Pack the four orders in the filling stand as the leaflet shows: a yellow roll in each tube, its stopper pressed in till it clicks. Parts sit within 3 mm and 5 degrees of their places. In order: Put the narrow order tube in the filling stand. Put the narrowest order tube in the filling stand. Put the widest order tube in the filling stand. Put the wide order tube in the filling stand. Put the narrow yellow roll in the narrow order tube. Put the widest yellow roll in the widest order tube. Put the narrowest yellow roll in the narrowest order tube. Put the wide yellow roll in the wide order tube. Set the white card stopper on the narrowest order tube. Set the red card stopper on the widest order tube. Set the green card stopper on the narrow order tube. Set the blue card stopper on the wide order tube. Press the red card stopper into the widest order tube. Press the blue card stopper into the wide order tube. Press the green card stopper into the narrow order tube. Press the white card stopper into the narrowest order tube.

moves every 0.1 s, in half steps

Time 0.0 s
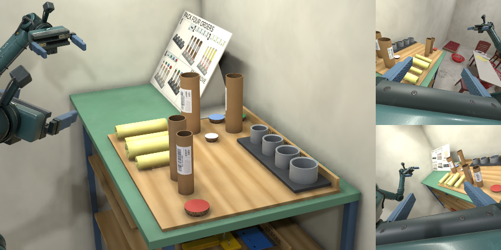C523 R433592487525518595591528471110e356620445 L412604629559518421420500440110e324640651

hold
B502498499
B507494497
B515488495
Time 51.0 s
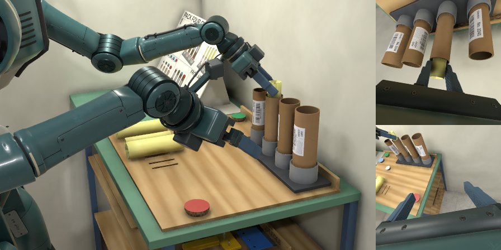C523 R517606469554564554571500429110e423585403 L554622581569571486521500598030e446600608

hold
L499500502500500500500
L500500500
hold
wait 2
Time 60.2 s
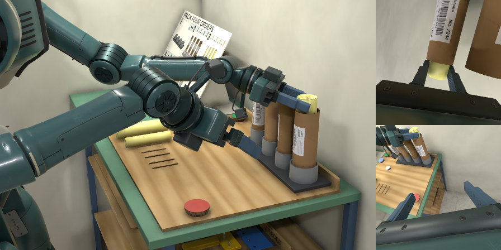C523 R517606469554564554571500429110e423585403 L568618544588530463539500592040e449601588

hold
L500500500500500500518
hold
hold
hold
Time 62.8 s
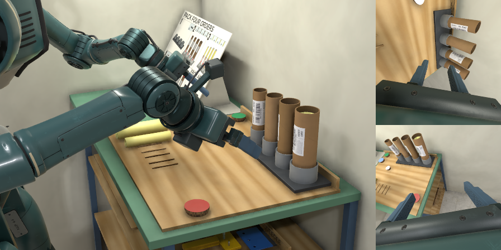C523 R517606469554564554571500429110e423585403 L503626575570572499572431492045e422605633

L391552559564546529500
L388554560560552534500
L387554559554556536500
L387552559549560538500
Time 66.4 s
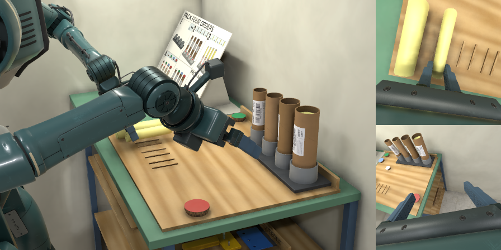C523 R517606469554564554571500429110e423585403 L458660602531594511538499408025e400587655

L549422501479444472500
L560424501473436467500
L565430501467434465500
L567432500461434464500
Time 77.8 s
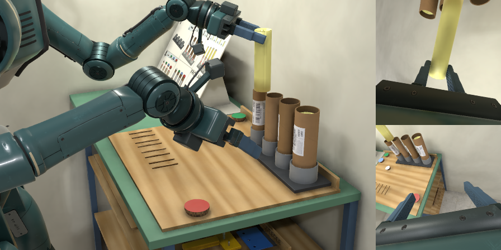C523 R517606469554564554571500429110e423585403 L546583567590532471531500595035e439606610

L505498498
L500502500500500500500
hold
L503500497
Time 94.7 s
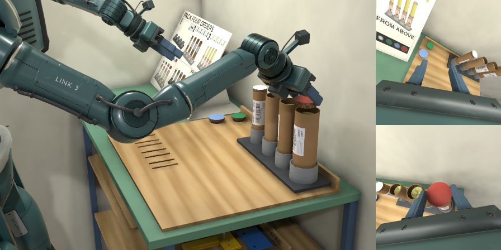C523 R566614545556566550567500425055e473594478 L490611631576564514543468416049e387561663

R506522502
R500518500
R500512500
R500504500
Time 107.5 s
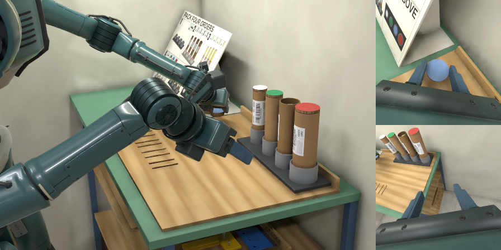C523 R517610469554564554571500429067e423604415 L519655643528562573593500464049e440592628

L512416434500536500500
L515420411500542500500e495462533
L518428399500542500500
L522436390500540500500
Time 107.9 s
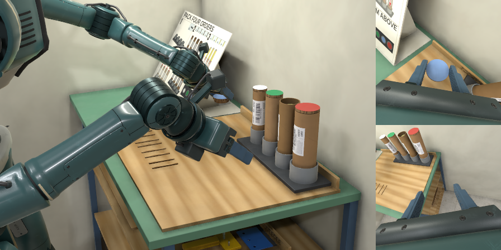C523 R517610469554564554571500429067e423604415 L523638623549563560578499437049e439584635

L524442386500538500500
L524448384500538500500
L526452385500536500500
L531454383500536500500
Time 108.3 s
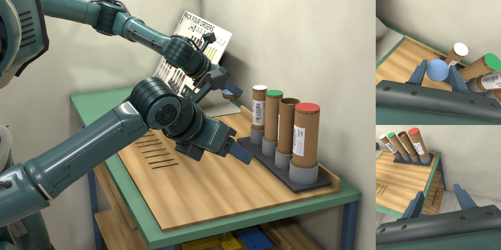C523 R517610469554564554571500429067e423604415 L529626598564563544557500418049e444581631

L537454385500536500500
L543454386500536500500
L548458390500534500500
L554460397501534498500
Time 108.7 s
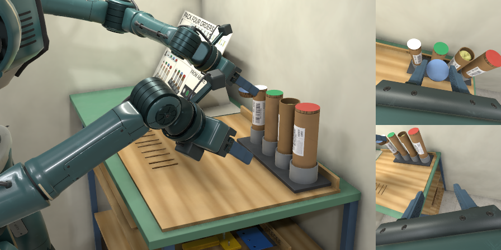C523 R517610469554564554571500429067e423604415 L539617573573563526533500406049e453577620

L555464415501530498500
L547474439498522499500
L534482460498516499500
L516492483
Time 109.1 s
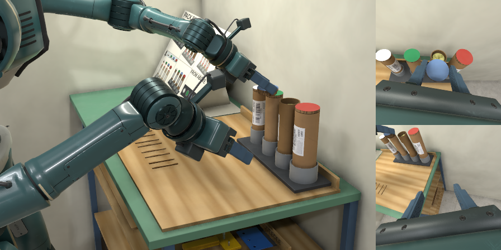C523 R517610469554564554571500429067e423604415 L547612561577563515519500402049e458574611

L506498496
hold
hold
L524506506
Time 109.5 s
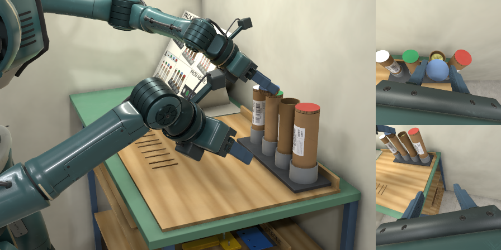C523 R517610469554564554571500429067e423604415 L549612561577562514518499402049e458573611

L547510511
L556514510
L551516508
L534518506
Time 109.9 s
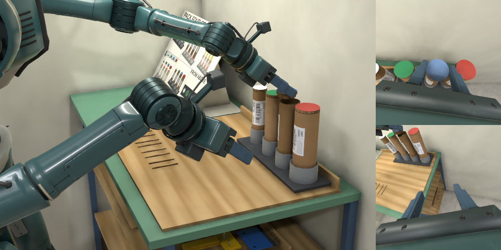C523 R517610469554564554571500429067e423604415 L560615563577563514518499402049e460573604

L517520505
L507520503
L502518501
L498512499
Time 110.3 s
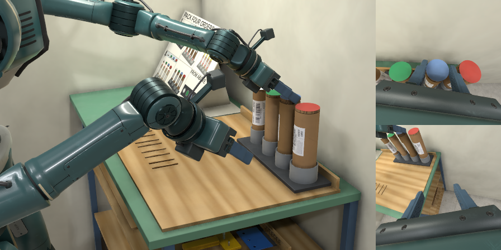C523 R517610469554564554571500429067e423604415 L562619563577562514518499402049e460575601

hold
hold
L500500500502500501512
hold
hold
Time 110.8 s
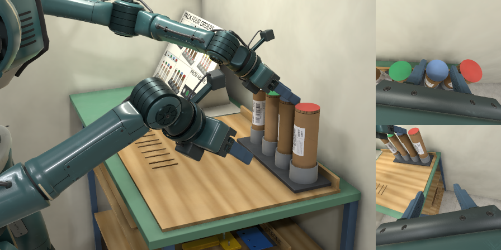C523 R517610469554564554571500429067e423604415 L561619563577562514518500402058e460575601

hold
L500496500
L500478500
L500462500
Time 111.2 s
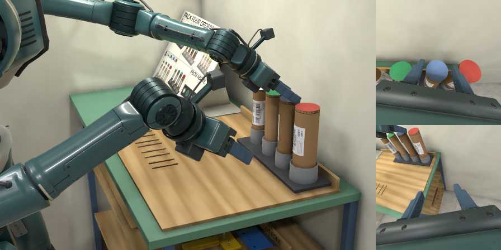C523 R517610469554564554571500429067e423604415 L561618563577562514518500402061e460574601

L500472500
hold
L502500501
hold
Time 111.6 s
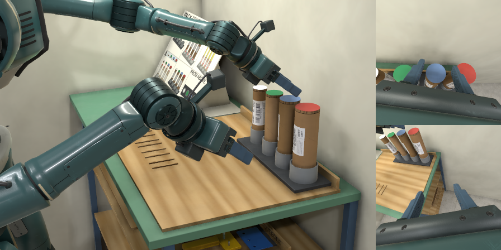C523 R517610469554564554571500429067e423604415 L561614563577562514518500402061e461573602

L502498496498502499460
L505496483498508499460
L514494462501516498460
L522494436502526496465
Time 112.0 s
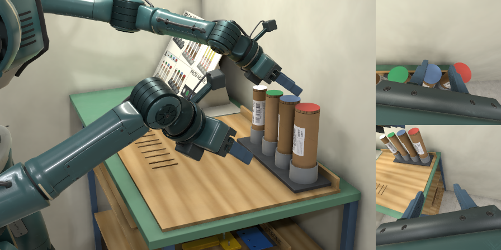C523 R517610469554564554571500429067e423604415 L563613559578562509512500401042e461572600

L525498419500534494500
L521508433500528496500
L514518456500518496500
L507524479499510497500
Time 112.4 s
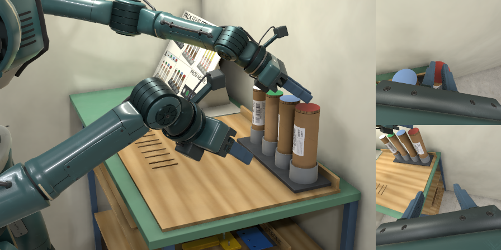C523 R517610469554564554571500429067e423604415 L568615546580559494492500400016e462573591

L500526494
L500524500
L499528502
L498530504
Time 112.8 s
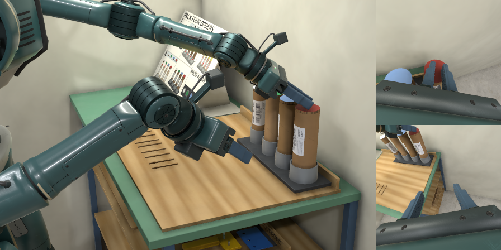C523 R517610469554564554571499429067e423604415 L568617544582557492490499400016e462575590

hold
hold
hold
L499504508
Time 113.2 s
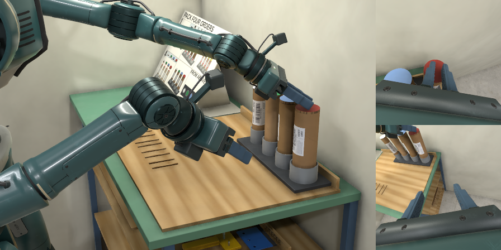C523 R517610469554564554571499429067e423604415 L568617544582557491490499400016e462575590

L496482514
L491474531500498506500e504476538
L482478549500498504500
L476490568501498507500
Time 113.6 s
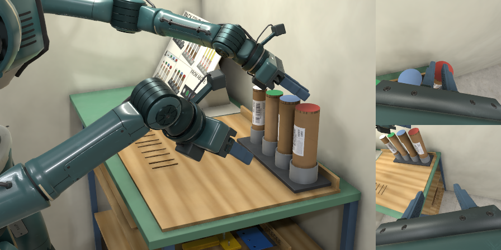C523 R517610469554564554571500429067e423604415 L566613550580560493492499400016e462572598

L475502576501496507500
L481514557500498504500
L489526532
L495528511499500502500
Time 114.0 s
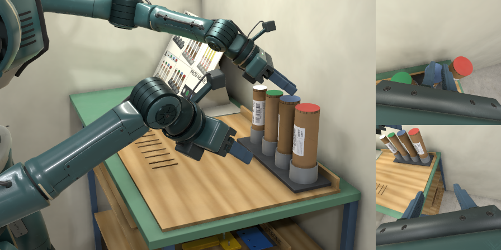C523 R517610469554564554571500429067e423604415 L561616563578563494493499400016e458573610

L498528504
L500522500
L500526500
L499526502
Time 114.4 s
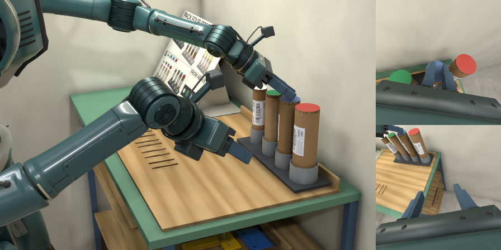C523 R517610469554564554571499429067e423604415 L561618563579562494493499400016e458574609

hold
hold
hold
L498502506
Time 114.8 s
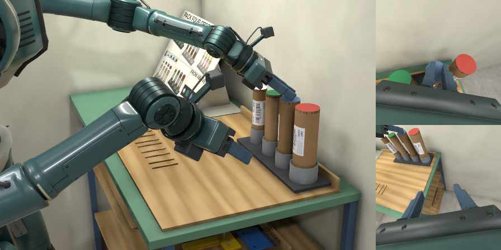C523 R517610469554564554571499429067e423604415 L561618563579561494493499400016e458574609

L495480513
L491474533501498503500
L481478555500496500500
L475494570499496502500
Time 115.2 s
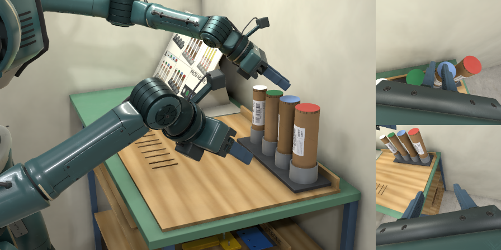C523 R517610469554564554571500429067e423604415 L558614572578563496495499400016e456572616

L474504574499496502500
L482520553
L491532527
L497534507
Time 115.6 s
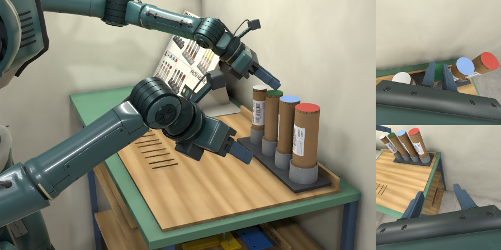C523 R517610469554564554571500429067e423604415 L555619581577563497496499400016e451574625

L498530504
L500524500
L500528500
L499528502501498503500
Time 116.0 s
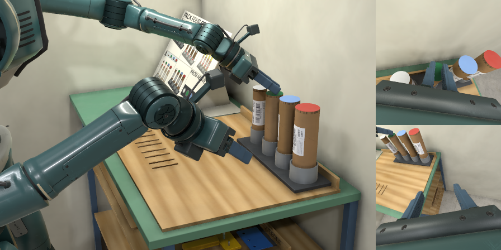C523 R517610469554564554571499429067e423604415 L555621581579561496496499400016e451576625

hold
hold
L496504505
L494482510
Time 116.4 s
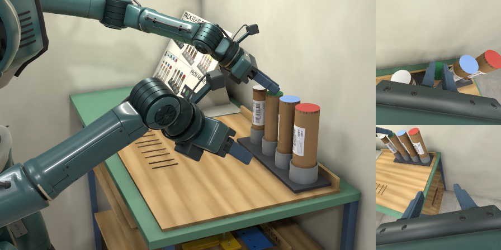C523 R517610469554564554571500429067e423604415 L554621582578563497497500400016e450576625

L491474531499494502500
L482478553500490500500
L473492571499488502500
L473502575499486502500
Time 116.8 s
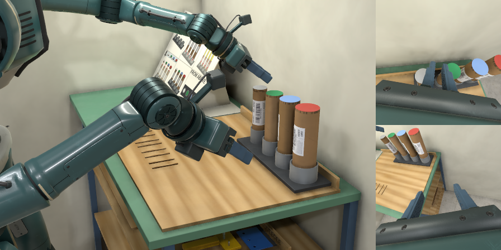C523 R517610469554564554571500429067e423604415 L550617594577563503505499400016e446573632

L481520555500490500500
L491532527500496500500
L498534510500498500500
L499528502
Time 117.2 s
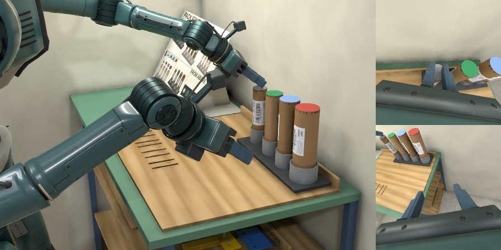C523 R517610469554564554571500429067e423604415 L548623600577563506508499400016e442575636

L499524497
L498528499
L499528502
hold
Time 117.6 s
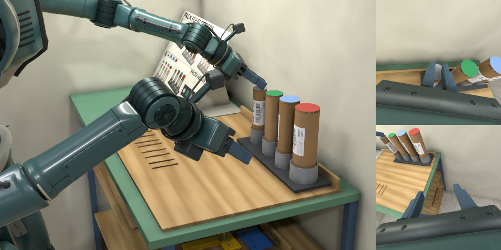C523 R517610469554564554571499429067e423604415 L548623600579561506508499400016e442577635

hold
L497494503500500506540
L496460500500500506540
L493422491499502502540
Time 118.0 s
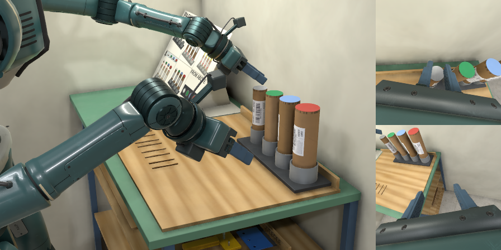C523 R518610469554564554571500429067e423604415 L548618600578563506508499400030e442574636

L477414477499504502540
L455434453501508503540
L436464430501514503540
L427480420499516502540
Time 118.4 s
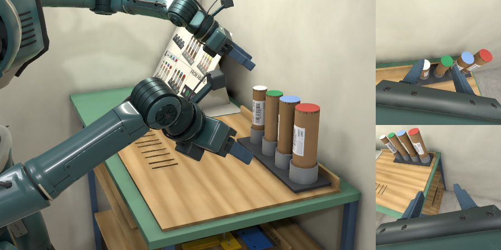C523 R517610469554564554571500429067e423604415 L537605588577564500500499400066e441569640

L426486417499516502533
L439492433500512500500
L459496453500510500500
L478500476
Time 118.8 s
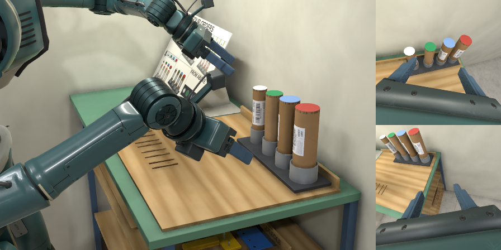C523 R517610469554564554571500429067e423604415 L525603575577564493491499400095e440569640

hold
hold
hold
hold
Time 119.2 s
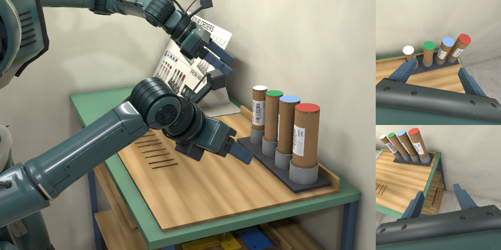C523 R517610469554564554571500429067e423604415 L525603575576564493491499400095e440569640

hold
hold
hold
hold
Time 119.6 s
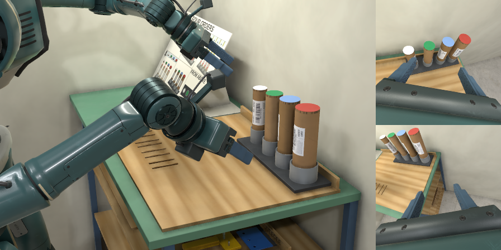C523 R517610469554564554571500429067e423604415 L525603575576564493491499400095e440569640

done
